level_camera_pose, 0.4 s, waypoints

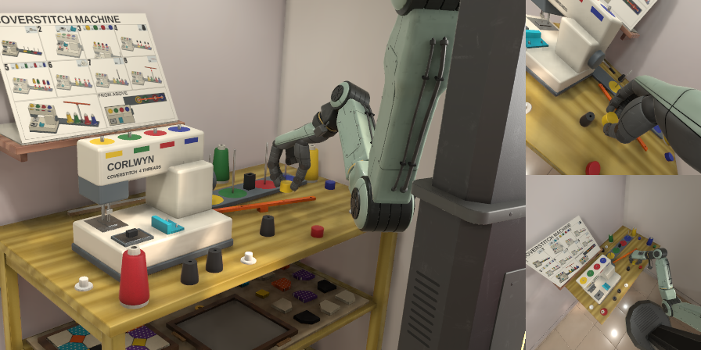R 89 476 1414, -5 100 4, -81 -6 58, 22, tips 20 35 148, 31 76 150, 7 77 150, -13 52 68. Base. Camera 615, 2 31 95, 100 -6 0
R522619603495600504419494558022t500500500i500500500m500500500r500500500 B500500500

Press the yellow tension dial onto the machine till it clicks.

R492596588494600504418493557007t503529490i498485495m500487495
